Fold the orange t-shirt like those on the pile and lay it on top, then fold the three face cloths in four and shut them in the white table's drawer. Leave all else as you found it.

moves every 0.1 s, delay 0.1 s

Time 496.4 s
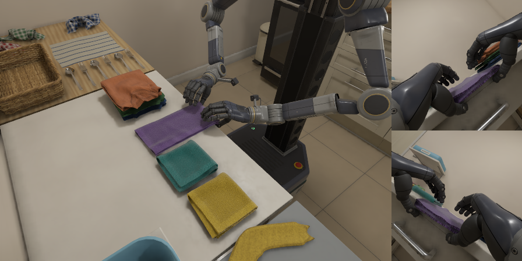C545 R502653439463554424477416452058t515510624i521583625m504583625r487584622l472585609e522614560 L514654421416553491553585505059t515491624i521417626m504416625r487417621l473414609e633615395

R501492500501500499500 L500491500500500499500
R500494500 L500492500t499498500
R500494500 L500493500500500499500
R501494500 L500493500
R501495500501500500500 L500494500
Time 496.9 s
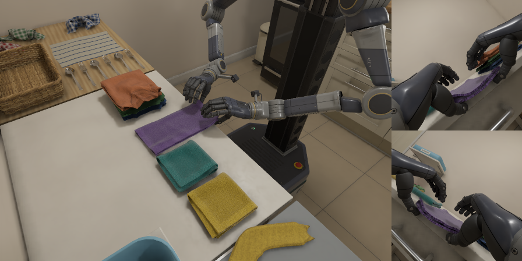C545 R502650439464555425476416451058t515510624i521583625m504583625r487584622l472585609e522613561 L514650421417555491555583505059t515491624i521417626m504416625r487417621l473414609e635614395

R500495501 L500494500500500500500
R500496501 L501495500t499497500
hold
L500499501500500500500t499497500
Lt499497500
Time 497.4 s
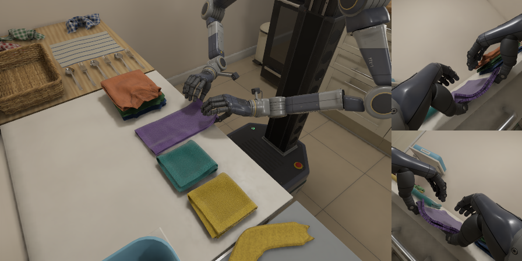C545 R502648439464556425476417450058t515510624i521583625m504583625r487584622l472585609e523613562 L514648421417556491555583506059t515490624i521417626m504416625r487417621l473414609e636613395

Rt500501500i500499500m500499500r500499500l500499500 Li500501500m500501500r500501500l500501500
R501500501t500505500i500495500m500495500r500495500l500495500 L501500500t500494500i500505500m500505500r500505500l500505500
R501501502l500495500 L502501500t500495500l500505500
R501502502t500505500i500495500m500495500r500495500l500495500 L502502500t500495500i500505500m500505500r500505500l500505500
R502502502t500504500i500495500m500495500r500495500l500495500 L502502501t500495500i500505500m500505500r500505500l500505500
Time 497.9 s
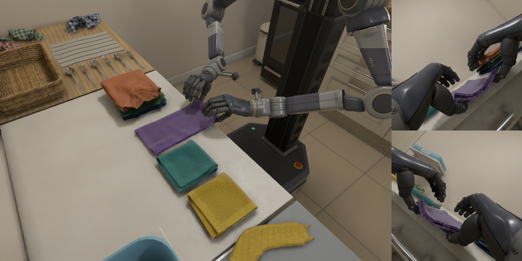C545 R502648439464556425476417450050t515514624i521579625m504579625r487580622l472581609e523613562 L514648421418556491556583506052t515488625i521421626m504421625r487421621l473419609e636613395

R502502502t500504500i500495500m500495500r500495500l500495500 L502503501i500506500m500505500r500505500l500505500
R501502502t500504500i500495500m500495500r500495500l500495500 L502503501t500496500i500506500m500505500r500505500l500505500
R501502502t500504500i500496500m500495500r500494500l500495500 L503503501t499495500i500506500m500505500r500505500l500505500
R502502502t500504500i500496500m500495500r500494500l500495500e503501501 L503502501t499495500i500506500m500505500r500505500l500505500
R502502502t500504500i500496500m500495500r500494500l500495500 L503502500t500495500i500506500m500505500r500505500l500505500
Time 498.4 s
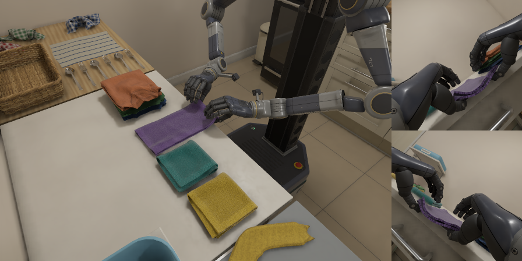C545 R503650440464556425476417450037t515519625i521572625m504571625r487572622l472573609e522612563 L515650421417556491556583506039t515482625i521430626m504428625r487428621l472426609e636613395

R502502503t500505500i500496500m500495500r500494500l500495500 L503502500t500495500i500506500m500505500r500505500l500505500
R502502503t500505500i500496500m500495500r500494500l500495500 L502502501t500495500i500506500m500505500r500505500l500505500
R501502502t500505500i500496500m500495500r500494500l500495500 L502502501t500495500i500506500m500505500r500505500l500505500
R501502502t500505500i500496500m500495500r500494500l500495500 L503502501t500494500i500506500m500505500r500505500l500505500
R502502502t500505500i500496500m500495500r500494500l500495500 L503502501t500494500i500506500m500505500r500505500l500505500
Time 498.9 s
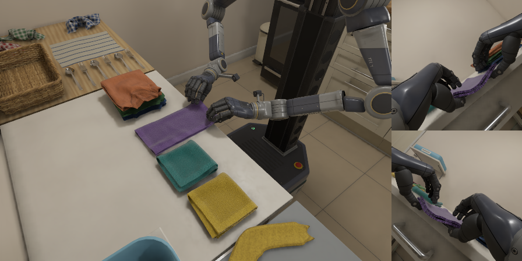C545 R503651441464556425476417450024t515526625i521566625m504564625r487563622l472566609e523613563 L516651421417556491555583506023t515475625i521439626m504436625r487436621l472434609e636613394

R502502502t500505500i500496500m500495500r500494500l500495500 L502502501t500494500i500506500m500505500r500505500l500505500
R502502502t500505500i500496500m500495500r500494500l501495500 L502501501t500494500i500507500m500505500r500505500l500505500
R502502502t500505500i500496500m500495500r500494500l501495500 L503502501t500494500i500507500m500505500r500505500l500505500
R501502502t500506500i500495500m500495500r500494500l500495500 L503502500t500494500i500507499m500506500r500505500l500505500
R501501502t500506500i500495500m500495500r500494499l500495500 Lt500494500i500507498m500506500r500505500l500505500
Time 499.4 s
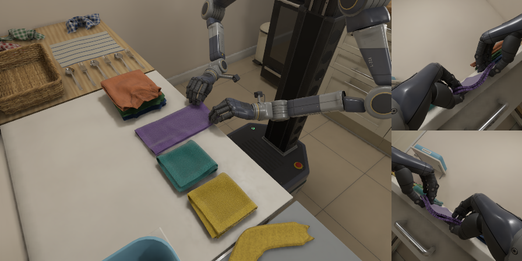C545 R504652442464556425476417450010t515533625i521560625m504556626r487554622l473558609e523612563 L518652422417556491555583506007t515467625i521447626m504443626r487443622l472442609e636613394

Rt499506500i500495500m500494500r500494499l500495500 Lt499492499m500506499r500505500l501505500
Rt500506500i500495500m500494500l500495500 L501500501t499496499m500507499r500505500l501505500
Rt500508499i500494500m500493499l500495500 Li499503499m500507499r500505500l500505500
Rt500505498i500493499 Lt500494499i499504499m500503499r500504500l500504500
Rt500505498i500491498 Lt502475491i498513495m500506496
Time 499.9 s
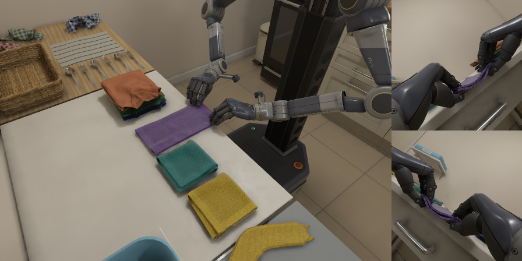C545 R504653442464556425476417450003t515535626i521556627m503552627r487547621l472550609e523612563 L518653422417556491555583506004t515468626i522449626m504448627r487451622l472449609e636613394

Rt500508498i500494498 Lt504459481i497521490m501510493
Rt502527491i499488495m501492496 L501500500t506451471i496528485m501514491
Rt505543480i498480490m502488493
Rt507551470i497474486m502484490 Lt506453472
hold
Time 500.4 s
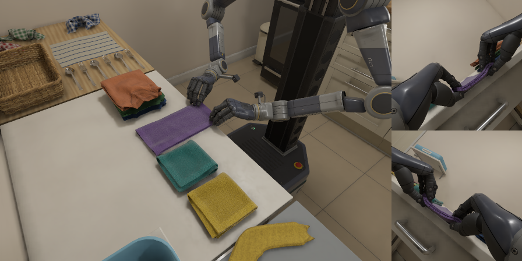C545 R504653442464556425476417450001t516536626i521554626m507552627r487547621l472549609e523612563 L518653422417556491555583506001t516464625i522449626m509446626r487453622l472451609e636613394

hold
hold
R500495500501500499500i497473486 L500495500501499499500
R499491500502501497500 L499491499502499497500e507501504
R498488500503501497500 L499488499502499496500
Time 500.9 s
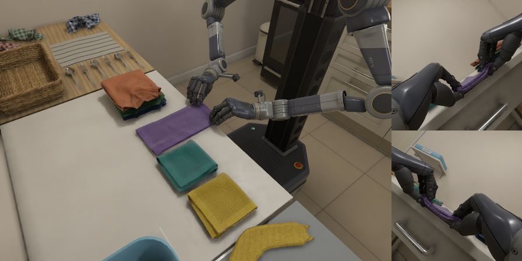C545 R504651442465557426475418449000t515537625i521554626m504552627r487547621l472549609e523612563 L518652421418557491557582507001t516464625i522449626m509446626r487453622l472451609e637613394

R498487499503501497500 L499487499503499497500
R497486498503501496500e511503506 L498486498503499496500
R497485498503501495500 L497485496503500495500
R496484498504502495500 L496484496504499495500
R495484497504502495500 L496484496504499495500
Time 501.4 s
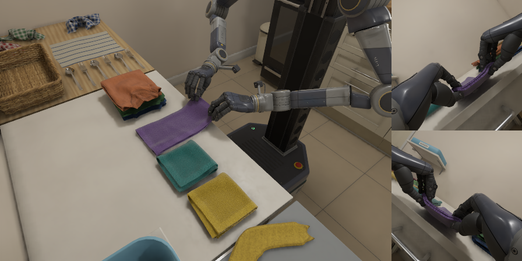C545 R502645441468564430467423445000t515537625i522554626m504552627r487547621l472549609e528613567 L516645420424564494563576513001t516464625i522449626m509446626r487453622l472451609e641613397

R493483496504501495500 L495483495504499495500
R493483496504501494500 L494483494504499495500
R492484495505502494500 L493485494505498494500
R490487494506502493500 L492487493505498492500
R488488493507502492500 L490487491505499491500
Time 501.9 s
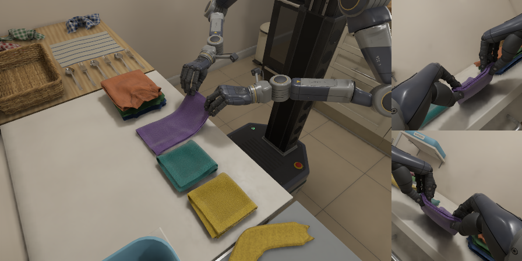C545 R498636438474573437457433440000t515537625i522554626m504552627r487547621l472549609e526613565 L513637418431572498571568521001t516464625i522449626m509446626r487453622l472451609e640612395

R487487492508502491500 L488486490506499490500
R485486490508502491500 L486487488507498490500
R482487488508502491500 L484487487507498490500
R480488487509502490500 L482487485507498489500
R480489486509502490500 L480488484507498489500
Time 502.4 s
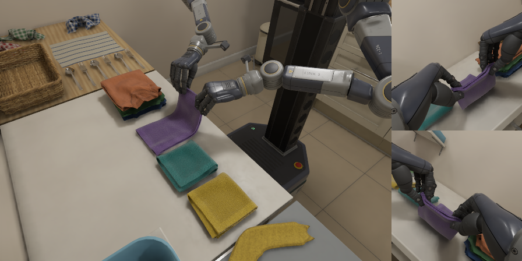C545 R490630433487585449445451432000t515537625i522553626m504552627r487547621l472549609e500594555 L505630412446584507582550529001t516464625i522449626m509446626r487453622l472451609e623595377

R479491486509502490500 L479490484507498489500
R478493486509502490500e477446467 L480492484508498489500
R479495486509502490500e483447466 L481494485508498489500
R481498486509503490500e489451465 L481497485508497489500
R481501487508503489500 L482501485507497488500
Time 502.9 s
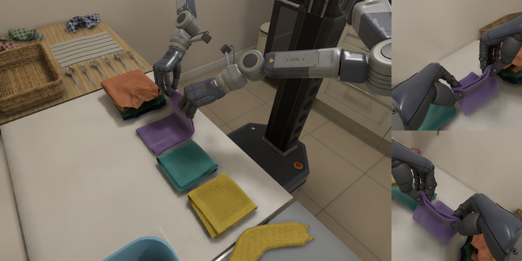C545 R480627425503593464436474428000t515537625i522553626m504552627r487547621l472549609e485566539 L494627404464592519589527537001t516464625i522450626m509446626r487453622l472451609e605569368

R481504487508503489500 L482504485507497489500
R481506488507504490500 L482505486508497490500
R482507488507504490500 L483506486507497490500
R483508488507504490500e503498472 L483507486506497491500e478499510
R484509489507503491500e502513477 L485510487507497490500e484520506
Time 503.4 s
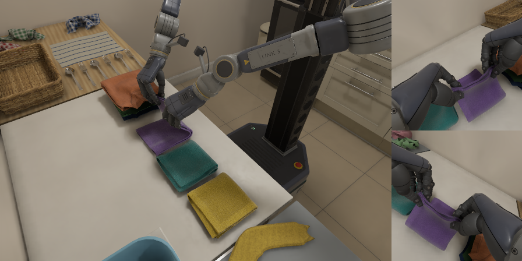C545 R470630417520595477429498430000t515537625i522553626m504552627r487547621l472549609e484549521 L484629397482594530590504544001t516464625i522450626m509446626r487453622l472451609e587548373

R487511490507503491500e502523480 L487512489508497490500e484526506
R489512491507502491500e503524480 L489512491507498491500
R490512493505501493500 L490511492505499492500
R491511494504501494500 L491511493504499493500
R492511494504501495500 L492511494503499494500
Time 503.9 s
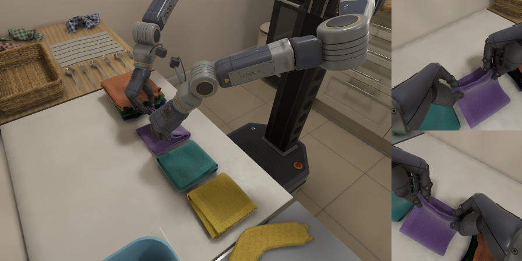C545 R463636412534593486427517434000t515537625i522553626m504552627r487547621l472549609e485558510 L477636391496591541587483547001t516464625i522450626m509446626r487453622l472451609e578559377

R492512494504501496500 L493511494502499495500
R493512495503501496500 L493511494502500496500
R494511496503501497500 L494511495502500496500
R495510497503500497500 L495511496502499496500
R496510497502500497500 L496510497502499496500
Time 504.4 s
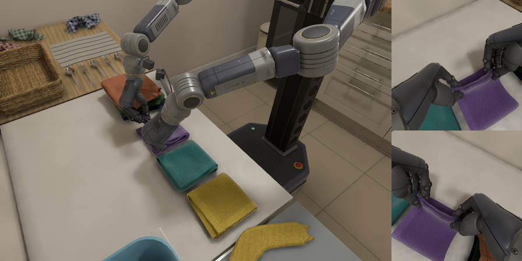C545 R458643409542591492428528436000t515537625i522553626m504551627r487547621l472549609e490567499 L473642388504589545584473546001t516464625i522450626m509446626r487453622l472451609e570568385

R497509498502501497500 L497508497502500497500
R498507499502501498500 L498507498501500498500
R500504500 L500504500
L502500501500500499500
hold
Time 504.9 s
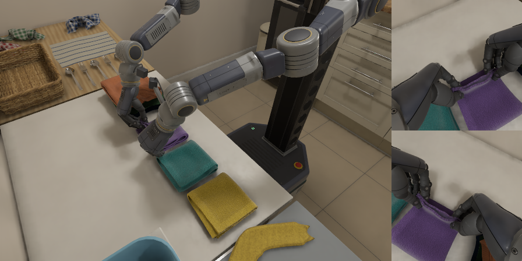C545 R457647408546589494429532438000t515537625i522553626m504552627r487547621l472549609e495572490 L471646387508588547583468546001t516464625i522450626m509446626r487453622l472451609e563572392

hold
hold
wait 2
R502498502 L503498501
hold
hold
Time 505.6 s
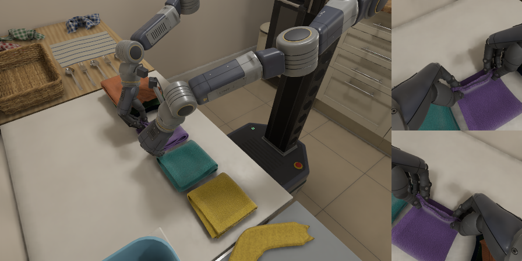C545 R457647408545589494429532438000t515537625i522553626m504552627r487547621l472549609e495572491 L471646387508588547583467546001t516464625i522450626m509446626r487453622l472451609e563572392

R502499502
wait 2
Rt506545474i497476488m501485491r500502501l500501500 Lt505457476i497524487m496513493r500499500l500499500
Rt503526488i498490495m500497496r499510501l497508501 Lt502475489i499507497m495504497r500491501l499494500
Rt501499498i499508499m500513500r500517501l498517501 Lt500500498i500489501m497491499r500486501l499484501
Rt500487499i500517500m500515499r500519500l500521500 Lt500512500i500483501m498487500r499477502l500480500
Rt501484499i500516499m500516498l502515499 Lt500515500i499484499m499484500r500484500
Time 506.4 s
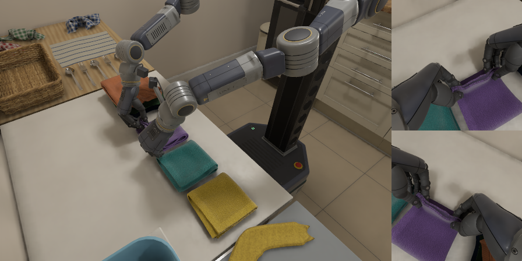C545 R457647408545589494429532438001t514538625i521554626m504554627r487552622l471553610e495572491 L471646387508588547583467546001t515463625i522448626m505446626r487448622l472448609e563572392

R502498501t500485500i500513500r500508499l502507499 Lt500514500i499486498m499489500r501491499l501491499
Rt500495500i500503499m500504499l501503499 Lt500505500i500495499m500496500
Ri500499500 Li500499500
Rm500499501 Ll500499500
L501498501
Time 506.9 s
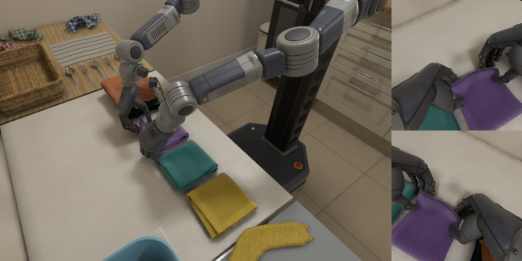C545 R457647408545589494429532438032t515523624i521570625m504570625r487570621l472572609e495572491 L471646387508588547583467546032t515477624i521430625m504430625r488430622l472429609e563572392

R501498501t500501500
hold
L502498501
hold
R501498501 L501498501
hold
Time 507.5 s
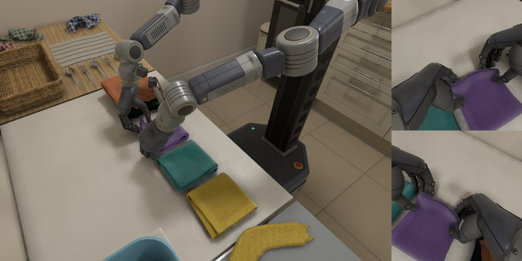C545 R457646408545589494429532438030t515524624i521569625m504570625r487570621l472572609e495572490 L471646386508588547583467546031t515476624i521430626m504430625r488430622l472428609e563572392

hold
hold
hold
R501495502t500499500i500501500m500501500r501501500l500501500 L502495501
R500491501 L502491500
R499488501 L501488499
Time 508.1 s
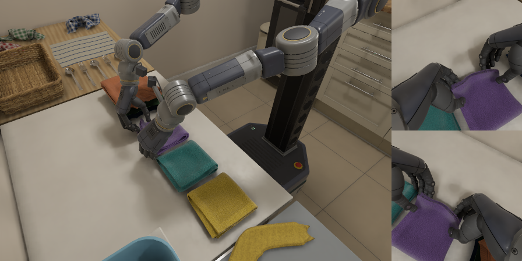C545 R456645407545589494429532438031t515524624i521570625m504570625r487570621l472572609e495572490 L471644386508588547583467546031t515476624i521430626m504430625r488430622l472428609e563572393

R499487501 L501487499
R499487502 L501486499
R499487502 L502486499
R500486502 L502487499
R500486503 L502487499
